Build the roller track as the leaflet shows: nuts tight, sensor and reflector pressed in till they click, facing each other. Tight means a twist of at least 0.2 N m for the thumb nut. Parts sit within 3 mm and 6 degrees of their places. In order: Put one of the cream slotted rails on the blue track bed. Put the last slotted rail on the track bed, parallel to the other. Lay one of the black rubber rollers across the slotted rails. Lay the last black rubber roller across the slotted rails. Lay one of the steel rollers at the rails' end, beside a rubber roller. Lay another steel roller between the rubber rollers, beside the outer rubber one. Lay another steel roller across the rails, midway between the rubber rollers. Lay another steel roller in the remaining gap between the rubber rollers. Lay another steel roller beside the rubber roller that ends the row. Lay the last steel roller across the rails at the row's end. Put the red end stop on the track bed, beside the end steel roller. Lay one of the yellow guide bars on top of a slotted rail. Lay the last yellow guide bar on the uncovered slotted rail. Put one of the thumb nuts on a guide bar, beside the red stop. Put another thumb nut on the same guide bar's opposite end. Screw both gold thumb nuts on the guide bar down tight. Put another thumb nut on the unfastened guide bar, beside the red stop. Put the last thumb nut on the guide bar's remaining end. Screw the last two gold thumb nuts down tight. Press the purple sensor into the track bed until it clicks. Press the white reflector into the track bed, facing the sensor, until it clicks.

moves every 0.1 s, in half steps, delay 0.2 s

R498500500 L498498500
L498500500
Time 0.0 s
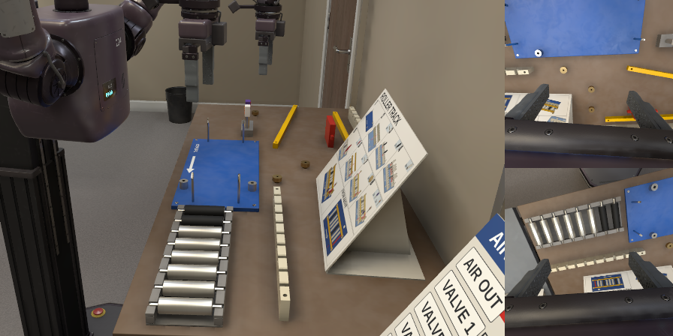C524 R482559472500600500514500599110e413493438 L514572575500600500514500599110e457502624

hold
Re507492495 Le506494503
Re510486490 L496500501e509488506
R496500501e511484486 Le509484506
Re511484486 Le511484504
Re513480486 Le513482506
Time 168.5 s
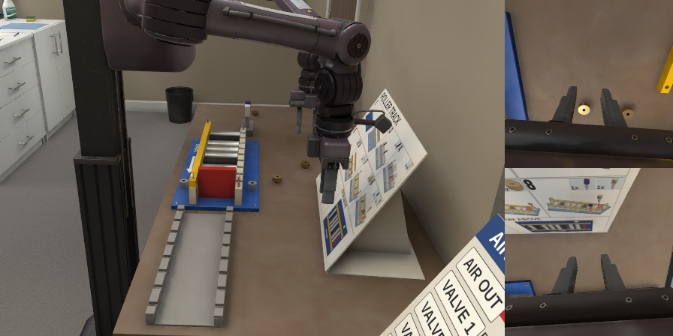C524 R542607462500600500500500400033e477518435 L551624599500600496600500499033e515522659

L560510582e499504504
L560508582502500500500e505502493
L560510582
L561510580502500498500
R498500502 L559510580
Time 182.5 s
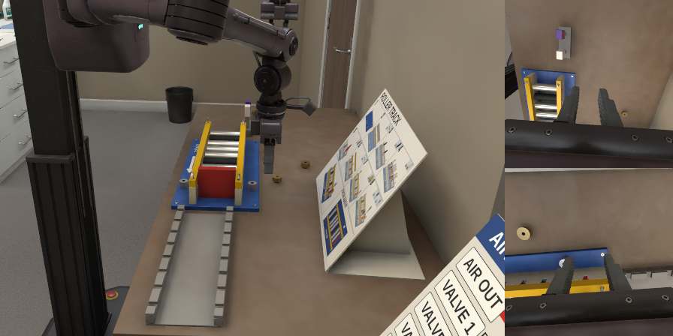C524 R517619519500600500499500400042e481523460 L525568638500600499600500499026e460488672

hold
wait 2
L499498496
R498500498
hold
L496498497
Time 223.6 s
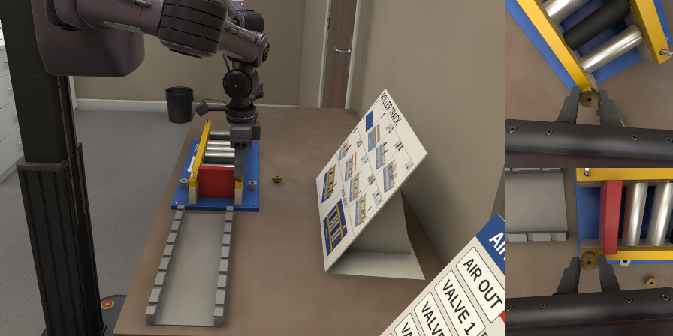C524 R499620515500600500502500600024e480526449 L500623613500600500426500567025e465516667

hold
R498500498500498500510 L498500500500498500510
R498500498500498500508 L498500500500498500507
hold
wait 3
R498498502500492498500 L498496498500492500500
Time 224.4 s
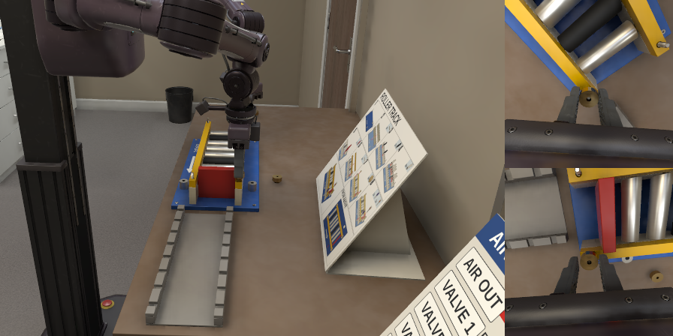C524 R499620514499600500504500600032e480526448 L500623613500600500427500568032e465516667

R496498501500454498500 L498496498500454500500
R496498499500412500500 L498496498500414500500e502504498
R498500500500396500500 L498498500502396500500
R498500498500392500500e506480509 L498498500502392500500
R498498498500390500500 L498498500500390498500
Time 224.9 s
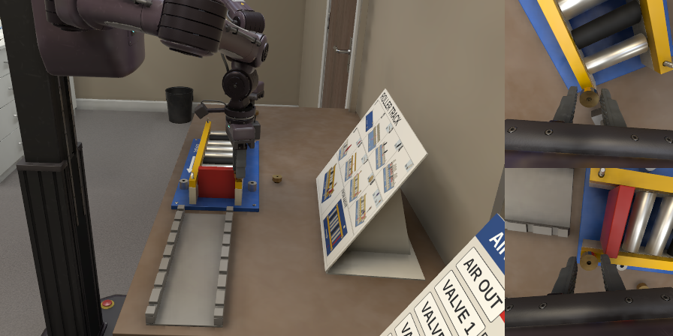C524 R499620514500600500460500592032e480524449 L501623613500600500405500530032e465518667

R498498500500392500500 L498498500500392498500
R496500499500392500500e505482507 L496500499500392500500
R498498500500392500500 L498498498500392500500
R498498500500392500500 L498498498500392500500e502508498
R498500498500392500500 L498500500500392500500
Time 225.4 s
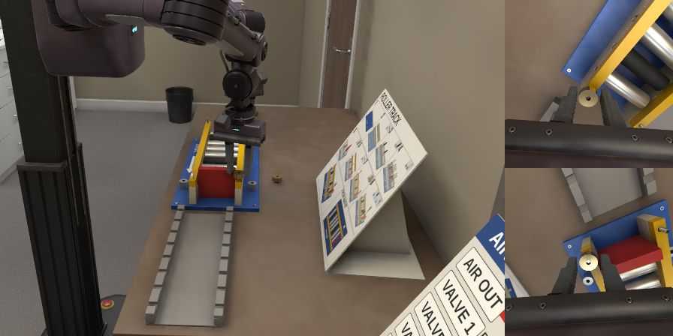C524 R499620514500600500401500512032e482519451 L500623613500600500426500433032e463521668

R498498498500394500500e504480509 L500498500500392498500
R498498500500392500500 L498498500502392498500
R498498500500392498500 L498498500500392500500e502506498
R498500498500392500500e504478511 L496500499500392500500
R498500498500392500500 L498498500500392500500
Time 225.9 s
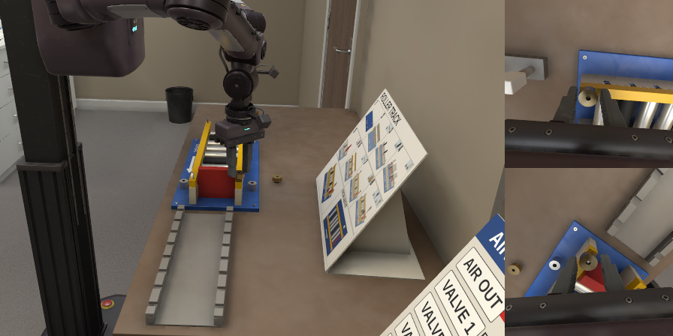C524 R499620515500600500439500421032e483514453 L501623613500600500520500402032e462523669

R498498500500392500500 L498498498500392500500
R496498499502392500500e500498502 L498498498502392500500
R498498500502392500500 L498500500502392500500e504504499
R498500498500392500500e500508498 L498500498500392500500
R498500498500392500500 L498498498500392498500
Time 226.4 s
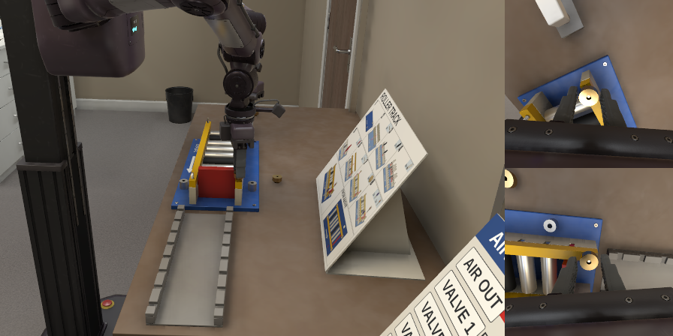C524 R499620515500600500537500407032e483510455 L501623614500600500595500467032e462525669

R496500497500392500500e500504498 L496498499500392500500
R498498500500392500500e502502500 L496498499500392500500
R498500500500392500500 L498500500500392500500
R498500500500392500500e500502498 L498498498500392500500
R498498500500392500500 L498498500500392500500
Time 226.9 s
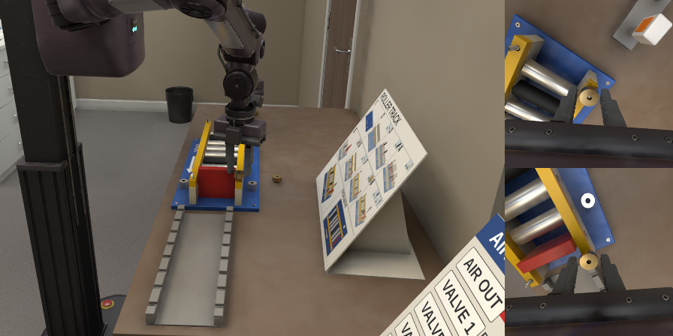C524 R499620515500600500599500485032e483510455 L501623613500600500576500565032e461528669

R496498497500392500500 L498498500500392500500e502502498
R498498498500392500500 L498498500500392500500
R498500500500400500500 L498498498500400500500
R498500500500438500500 L496500497500438500500
hold
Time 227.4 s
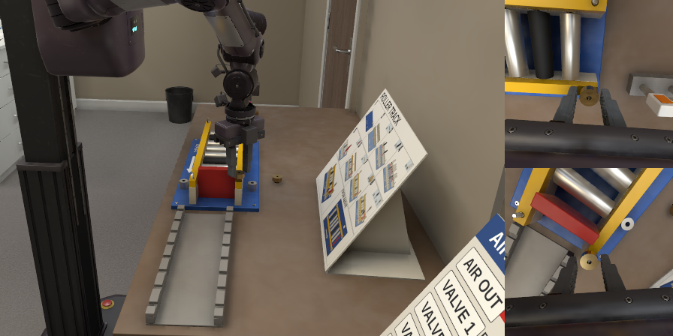C524 R499620514500600500564500577032e484507457 L501623613500600500484500599032e460529670

hold
R498498498502500500486 L498498500500500500468
hold
hold
hold
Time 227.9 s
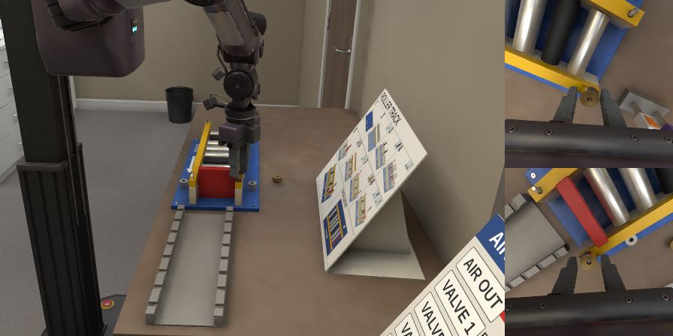C524 R499620514500600500549500587032e483506457 L501623613500600500466500594032e460530670

hold
L498498498
R496500497500508500500 L498498498500508500500
R496500497500546500492 L498498498500546500500
R496500497500586500500 L498498498500586500500e509490496
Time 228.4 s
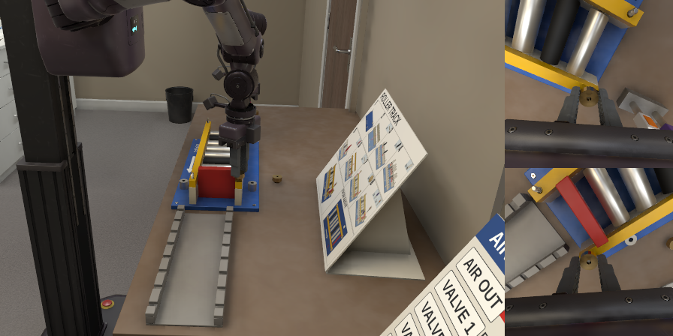C524 R499620515500600500550500587024e483506456 L501623614500600500467500594025e460530670

R496500497500604500500 L498498498500604500500
R496500499500608500500 L498498498500608500500
R496500499500610500500 L498498498500610500500
R498500500500608500500e499520494 L498498498500608500500
R498500500500608500500 L498498498500608500500e509488496
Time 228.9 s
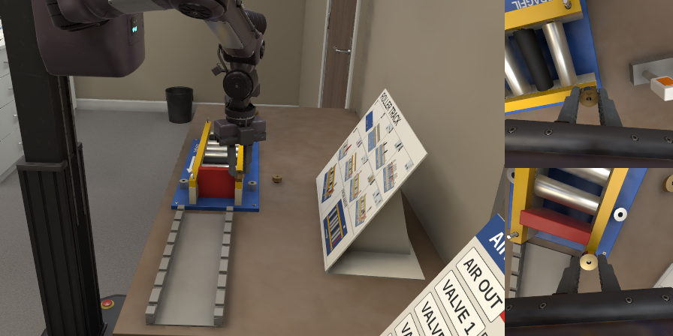C524 R499620515500600500598500519024e483513453 L501623614500600500550500587025e461528669

R498500500500608500500 L498498498500608500500
R498500498502608500500 L499498496500608500500
R498500498502608500500 L499498496500608500500
R498500498500608500500 L497498495500608500500e509488496
R498500498500608500500e500516500 L497498495500608500500
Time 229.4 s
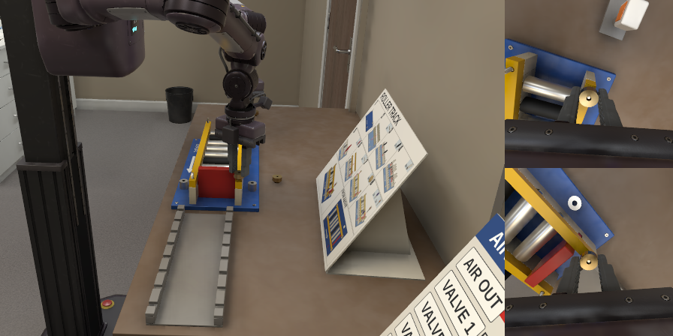C524 R499620515500600500567500426024e481519450 L501623614500600500600500502025e461526669

R498500498500608500500 L497498495500610502500
R498500498500608500500 L496498497500610502500
R498500498500608500500 L496498497500608500500
R498500498500610500500e498514498 L496498497500608500500
R498500498500608498500 L496498497500608500500
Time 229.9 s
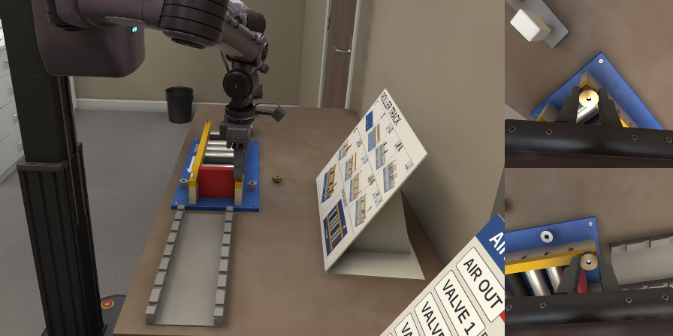C524 R499620515500600500470500405024e480524449 L501623614500600500552500415025e462523669

R498500498498608500500e502504500 L496498497500608500500
R498500498500608500500e505494507 L496498497500608500500
R498500498500608500500 L496498497500608500500
R498500498500608500500e502506502 L496498497500608502500e512486492
R498500498500608500500e505494507 L496498497500608502500
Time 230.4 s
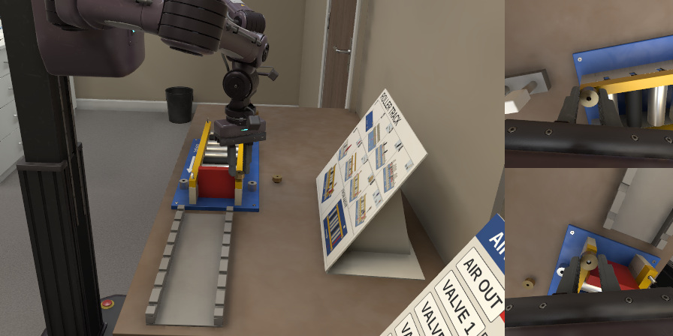C524 R499620515500600500403500477024e480525449 L501623614500600500453500412025e463521668

R498500498500608500500 L496498497500608500500
R496500497500608500500e500510502 L496498497500608500500
R496500497500608500500e503494505 L496500497500610500500
R496500497500608500500 L498500498500608500500
R496500497500608500500e500506500 L498500498500608500500
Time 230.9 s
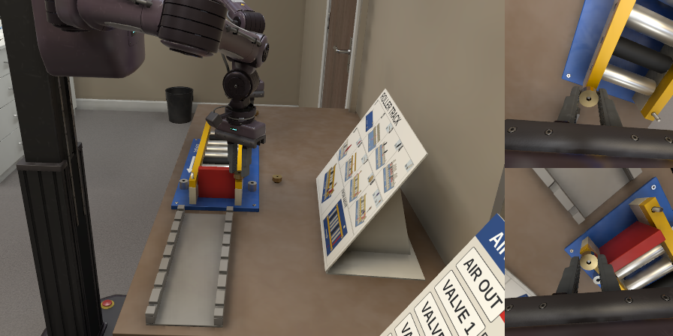C524 R499620515500600500431500572024e480524449 L501623613500600500400500495025e464518667

R496500497500602500500 L498500498500602500500
R496500497500562500500 L498500498500562500500
R496500497500522500500 L498498498500522500500
hold
hold
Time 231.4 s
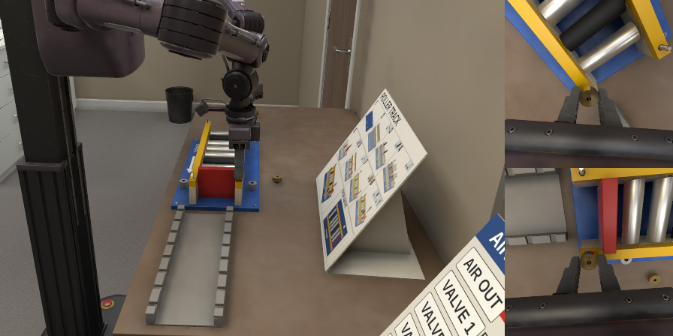C524 R499620515500600500503500600024e480526448 L501623613500600500426500568025e465516667

R496500497500500500510 L498498498500498500510
R496500497500500500508 L498498498500498500507
hold
hold
hold
